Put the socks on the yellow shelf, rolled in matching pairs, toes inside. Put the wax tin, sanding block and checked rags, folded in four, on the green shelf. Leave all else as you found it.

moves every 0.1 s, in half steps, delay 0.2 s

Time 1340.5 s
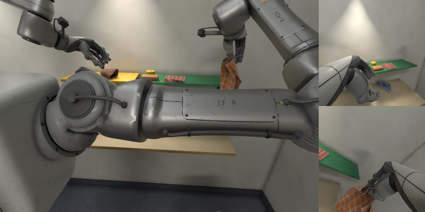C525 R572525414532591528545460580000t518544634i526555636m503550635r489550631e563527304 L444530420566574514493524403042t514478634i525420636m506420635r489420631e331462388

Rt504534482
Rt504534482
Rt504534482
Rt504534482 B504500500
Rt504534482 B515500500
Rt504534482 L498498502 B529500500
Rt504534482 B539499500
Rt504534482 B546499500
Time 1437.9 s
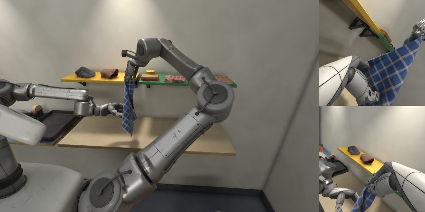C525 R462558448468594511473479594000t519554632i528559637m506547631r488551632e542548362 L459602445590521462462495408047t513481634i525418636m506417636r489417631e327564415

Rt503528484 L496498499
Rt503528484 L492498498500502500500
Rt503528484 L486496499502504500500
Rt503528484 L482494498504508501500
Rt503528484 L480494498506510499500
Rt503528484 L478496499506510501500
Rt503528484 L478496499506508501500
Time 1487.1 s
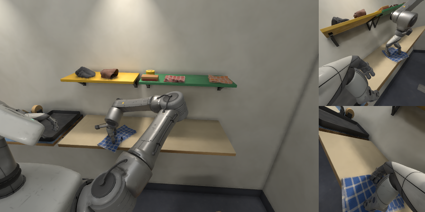C525 R429651456499600502461498592058t513514634i525588635m507588635r488589632e517571403 L357625431527596505452518414041t514478634i525420635m507420635r489420631e267567351

R501510488502492500500
R501510486502492502500
R501510484502492502500
R500510482502490500500
R500510482502490500500
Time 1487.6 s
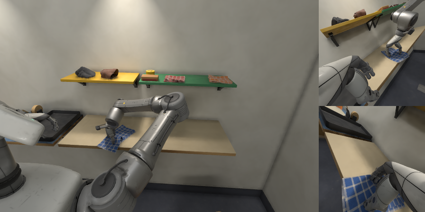C525 R429651454499600502454498589058t513514634i525588635m507588635r488589632e518572402 L357625431527596505452518414041t514478634i525420635m507420635r489420631e267567351

R499510484500492502500t499495500
R501510488500494502500
hold
Rm500501500
hold
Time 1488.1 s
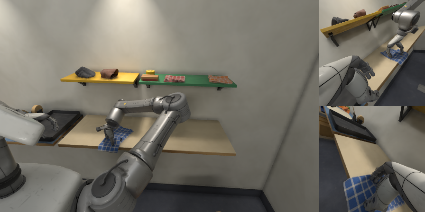C525 R428651451500600501449499586059t512513634i525588635m507588635r488589632e519572402 L357625431527596505452518414041t514478634i525420635m507420635r489420631e267567351

hold
hold
R503500495504504503500t500499500i500499500m500499500r500498500
R504490493505508503500t501504500i500496500m500496500r500496500
R502480492505512503500t501513499i499493500m500497500r500494500
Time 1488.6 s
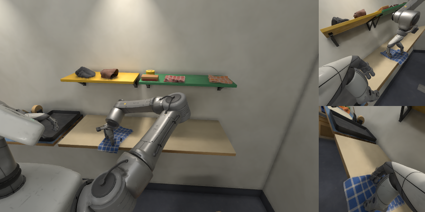C525 R428651451499600501449498586059t512513634i525588635m507588635r488589632e519572401 L357625431527596505452518414041t514478634i525420635m507420635r489420631e267567351

R500474492505514503500t502528495i499485498m500493499
R500480490507516504500t503535491i499481496m500490498r500495500
R501488488508520502500t499493501i501504500m500500501r500501500
R499490485510526502500i501511502
R495492485510526502500
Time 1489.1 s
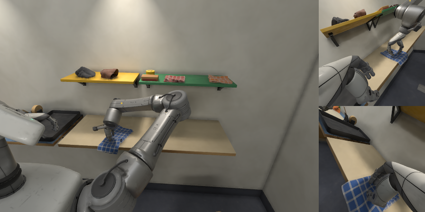C525 R428647449497600507462492592017t518541629i524571633m507579634r488582632e519569400 L357625431527596505452518414041t514478634i525420635m507420635r489420631e267567351

R496496489506516501500t498490501m500502500
hold
hold
R502498498500500500500
hold
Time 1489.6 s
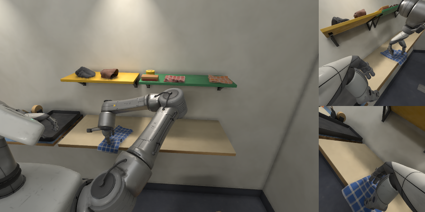C525 R427646448497599512474488596050t513518634i525584635m507584635r488584632e516567402 L357625431527596505452518414041t514478634i525420635m507420635r489420631e267567351

hold
hold
hold
hold
R502498492504508501500t500497500i500503500m500503500r500503500
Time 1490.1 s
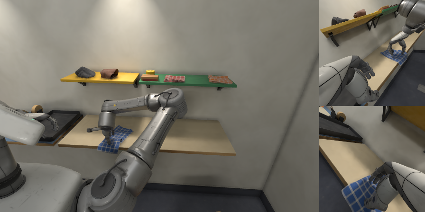C525 R427646448497599512474488596050t513517634i525584635m507584635r488584632e516567402 L357625431527596505452518414041t514478634i525420635m507420635r489420631e267567351

R503498486510518502500t499494500i500506500m500506500r500507500
R504496480514526503500t499491500i500509500m500509500r500510500
R505496477518530504500t498490500i500511500m500511500r500511500
R503496476520532502500t498489500i500511500m500511500r500511500
R503496476520532500500t499491500i500509500m500508500
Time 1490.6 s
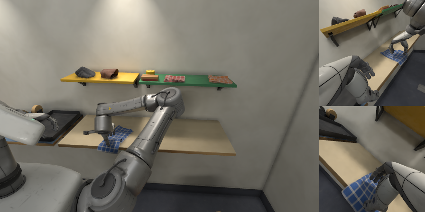C525 R428645445498598521491478597068t512509634i525593636m507593635r488594632e512567404 L357625431527596505452518414041t514478634i525420635m507420635r489420631e267567351

R501496476521524498500i500505500
R501498478521516496500m500502500
R502502482519510498500
R501506484519504498500
R501512484519500496500
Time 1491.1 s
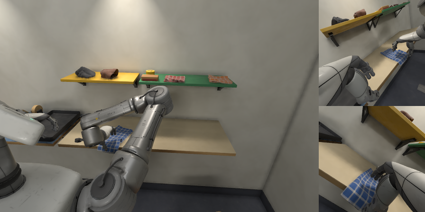C525 R428645440503592539510461591085t510500634i525602636m507601635r488602632e500568409 L357625431527596505452518414041t514478634i525420635m507420635r489420631e267567351

R499516484521500496500e450504516
R499520485521502498500e436494515
R499520487519500498500e432494512
R502520490517500497500e440504512
R502520492517500497500e446512513
